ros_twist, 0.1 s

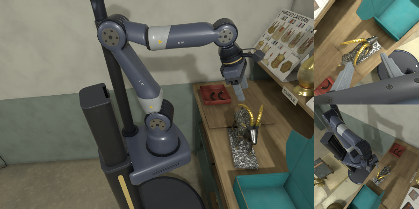R 325 -157 396, 32 -20 -93, -75 -65 -12, 60. Base. Camera -132 -596 792, 24 77 -59, 93 -37 -10

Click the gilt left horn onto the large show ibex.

twist: {linear: {x: 0.000, y: 0.000, z: 0.000}, angular: {x: 0.00, y: 0.00, z: 0.00}}
gripper: {position: 0.060}
cmd_vel: {linear: {x: 0.000, y: 0.000}, angular: {z: 0.00}}
